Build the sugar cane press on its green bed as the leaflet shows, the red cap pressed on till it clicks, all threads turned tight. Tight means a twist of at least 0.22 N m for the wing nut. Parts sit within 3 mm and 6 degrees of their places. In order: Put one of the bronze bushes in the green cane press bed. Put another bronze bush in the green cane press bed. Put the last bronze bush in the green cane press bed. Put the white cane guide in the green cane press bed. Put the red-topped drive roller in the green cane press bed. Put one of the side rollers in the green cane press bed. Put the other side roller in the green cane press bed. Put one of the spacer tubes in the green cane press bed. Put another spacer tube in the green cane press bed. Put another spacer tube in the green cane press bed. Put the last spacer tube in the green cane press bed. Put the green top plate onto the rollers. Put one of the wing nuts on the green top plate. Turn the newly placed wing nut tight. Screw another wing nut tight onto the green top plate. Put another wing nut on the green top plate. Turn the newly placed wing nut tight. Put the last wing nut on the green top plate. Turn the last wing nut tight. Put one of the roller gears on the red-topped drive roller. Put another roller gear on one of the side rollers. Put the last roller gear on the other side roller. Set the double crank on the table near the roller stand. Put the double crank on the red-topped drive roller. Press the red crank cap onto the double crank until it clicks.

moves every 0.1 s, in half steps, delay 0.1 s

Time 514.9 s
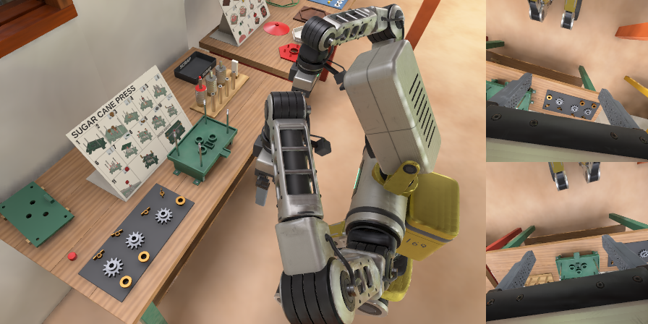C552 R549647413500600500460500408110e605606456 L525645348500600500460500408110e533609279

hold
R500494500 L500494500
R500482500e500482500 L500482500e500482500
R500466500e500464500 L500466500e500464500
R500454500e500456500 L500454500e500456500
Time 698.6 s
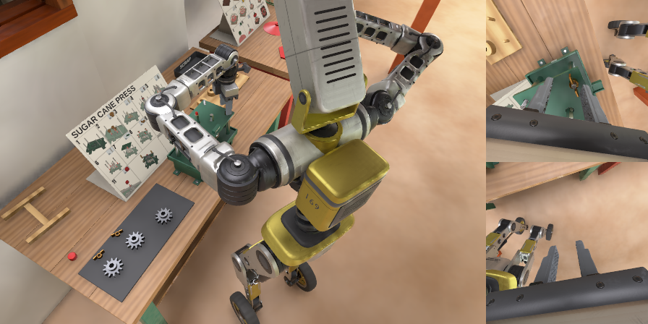C552 R579670482500600500550500587030e647630465 L494697462500600500540500408046e456646402

L474500527
L492500537
L514500540
L533500534
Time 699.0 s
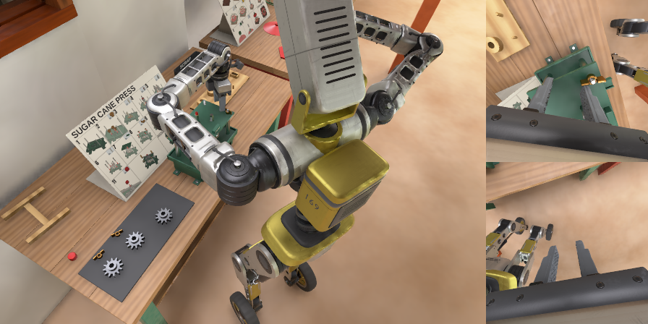C552 R579670482500600501550500587030e647630465 L490697468500600499540499408046e457646404

L545500517
L548500501
L538500481
L519500466
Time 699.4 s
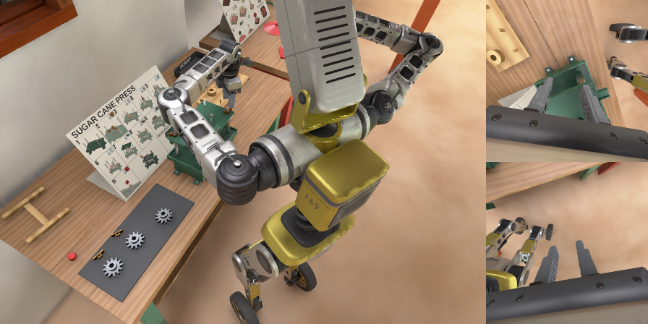C552 R579670482500600500550500587030e647630465 L499697471499600500540500408045e464646408

L498500461
L479502462
L463502473
L451502488
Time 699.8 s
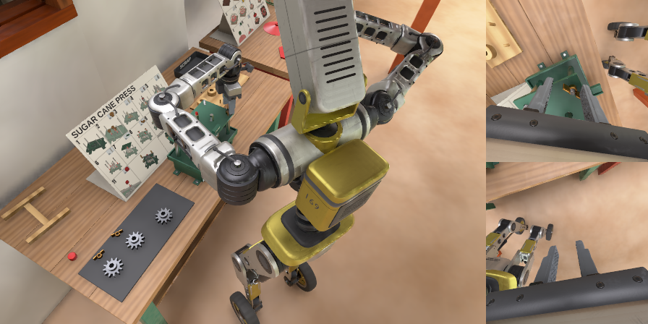C552 R579670482500600500550500587030e647630465 L498697463500600500540500408046e458646404

L456500511
L470500526
L492500537
L512500542
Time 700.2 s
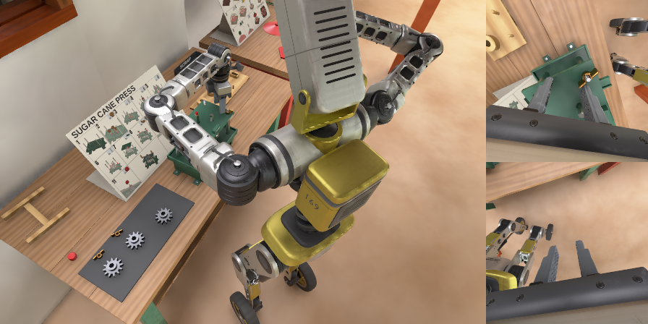C552 R579670482500600501550500587030e647630465 L490697466500600499540499408046e456646402

L531500533
L544500521
L547500503
L541500484
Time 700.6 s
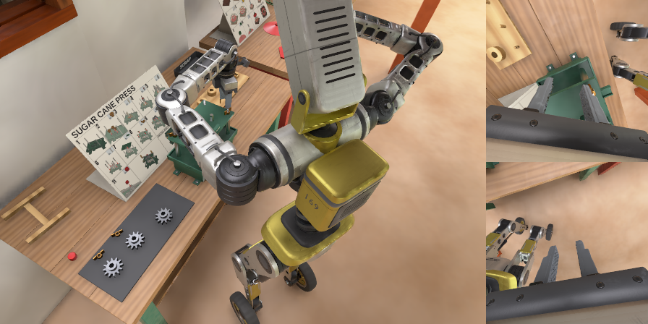C552 R579670482500600500550500587030e647630465 L496697472500600499540500408045e463646408

L519500466
L500500460
L481500462
L463500471
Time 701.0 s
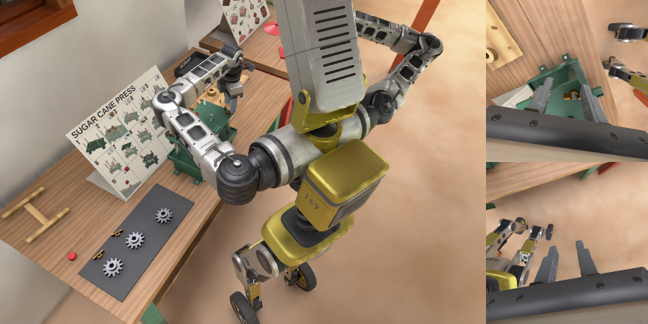C552 R579670482500600500550500587030e647630465 L499697465500600500540500408045e460646406

L453502489
L454502506
L469500524
L488500536
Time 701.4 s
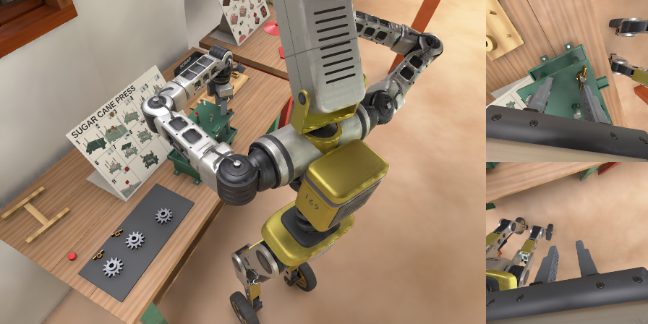C552 R579670482500600500550500587030e647630465 L491698464500600500540500408046e455646401

L510500541
L530500537
L544500521
L550500508
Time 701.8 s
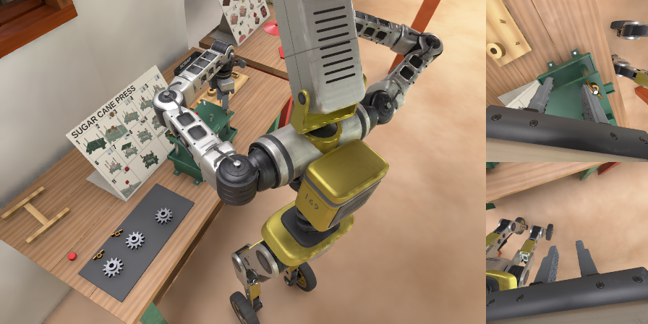C552 R579670482500600501550499587030e647630465 L494698471500600499540499408046e461646406

L544500502
L534500499
L523500474
L510500449
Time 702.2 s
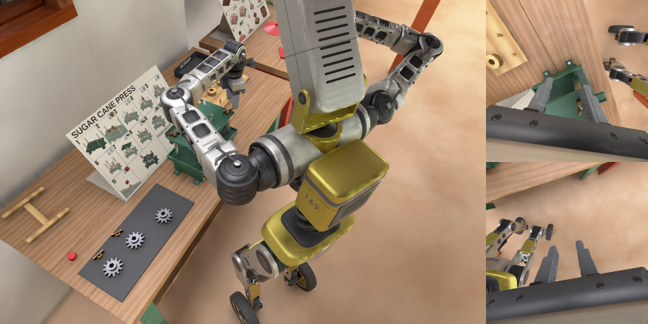C552 R579670482500600500550500587030e647630465 L502698471500600500540500408046e465646410

L483500448
L464500461
L471500478
hold
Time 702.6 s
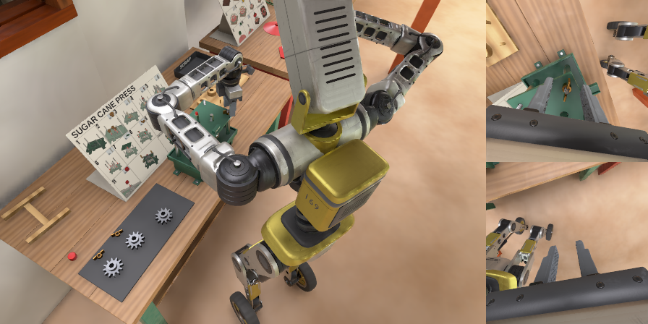C552 R579670482500600500550500587030e647630465 L498698461500600500540500409046e457647403

hold
L500500500
L498500499500508500464
L500500500500546500500
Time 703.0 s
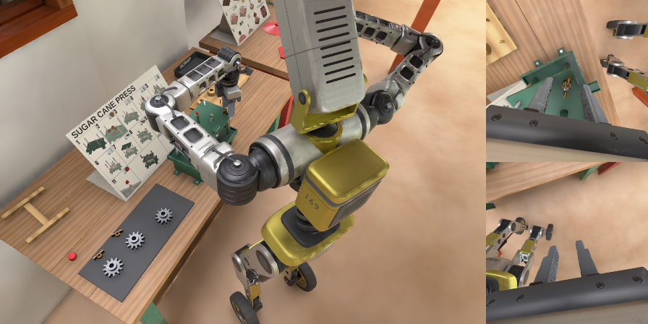C552 R579670482500600500550500587030e647630465 L498698461500600500539500408043e456647402

L500500500500586500500
L500500500500604500500
L500500500500606500500
L500500500500608500500
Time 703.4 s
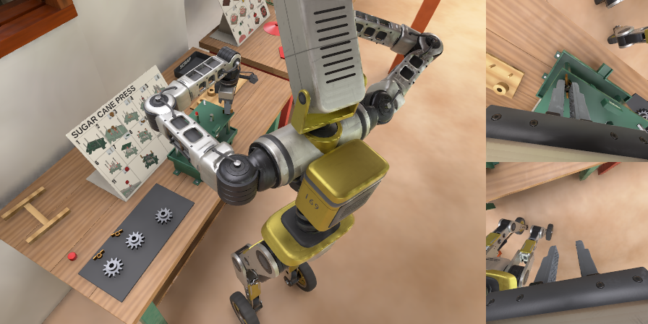C552 R579670482500600500550500587030e647630465 L498698461500600500477500403010e456646402

L500500500500604500500
L500500500500584500500
L500500500500566500500
L500500500500556500500
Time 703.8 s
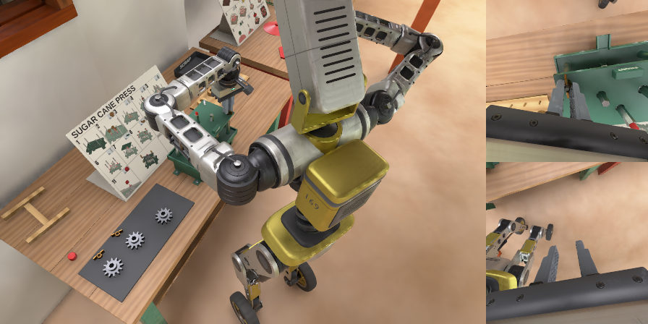C552 R579670482500600500550500587030e647630465 L498698461500600500420500440011e456646402

L500500500500552500500
L500500500500540500500
L500500500500498500500
hold
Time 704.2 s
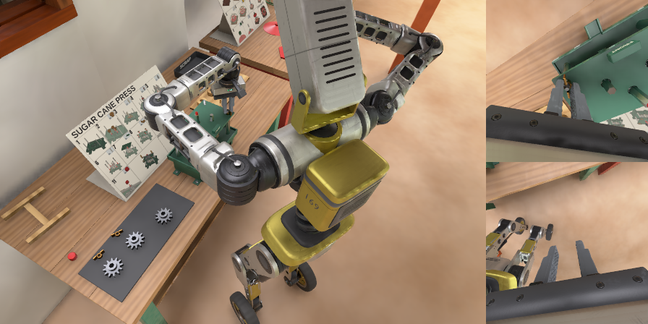C552 R579670482500600500550500587030e647630465 L498698461500600500406500467012e456645402

hold
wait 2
L500500500500500500510
hold
hold
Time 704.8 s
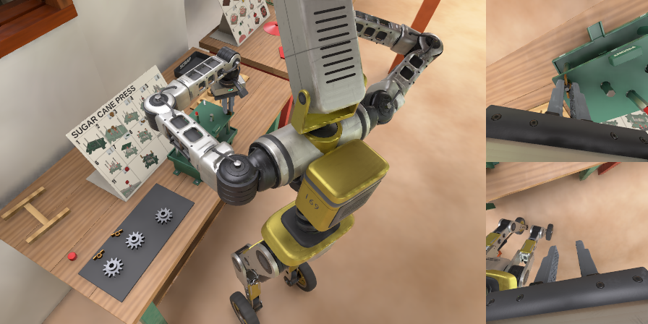C552 R579670482500600500550500587030e647630465 L498698461500600500408500460016e456645402

hold
hold
L497488495500498500500
L491470489500492500529
L482460479500480500500
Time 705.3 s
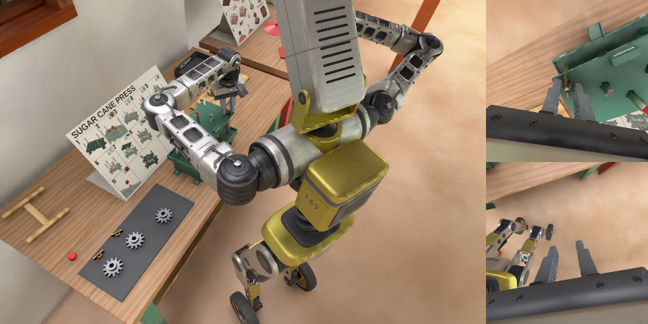C552 R579670482500600500550500587030e647630465 L498697460500600500408500460021e455645402

L473462468500468500500
L468464462500464500500
L467468460498464499500
L467474460498464499500
